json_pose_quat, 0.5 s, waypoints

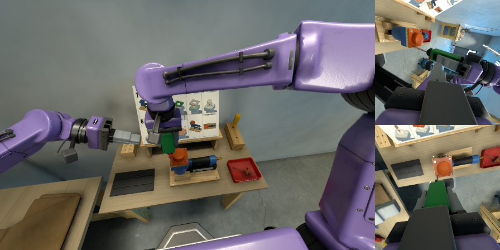R 388 21 1127, 1 0 -100, 0 -100 0, 46. L 391 119 1150, 0 -91 -42, 0 -42 91, 0. Base. Camera 128 -11 1470, 69 -9 -72, -14 -99 0
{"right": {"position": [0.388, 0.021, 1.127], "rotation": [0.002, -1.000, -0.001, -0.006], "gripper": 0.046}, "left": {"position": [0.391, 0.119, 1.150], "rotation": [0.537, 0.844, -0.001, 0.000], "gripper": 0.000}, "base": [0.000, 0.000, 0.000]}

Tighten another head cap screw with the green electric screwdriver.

{"right": {"position": [0.390, 0.020, 1.119], "rotation": [0.004, -1.000, 0.002, -0.004], "gripper": 0.036}, "left": {"position": [0.392, 0.120, 1.150], "rotation": [0.537, 0.844, -0.001, 0.001]}, "base": [0.000, 0.000, -0.001]}
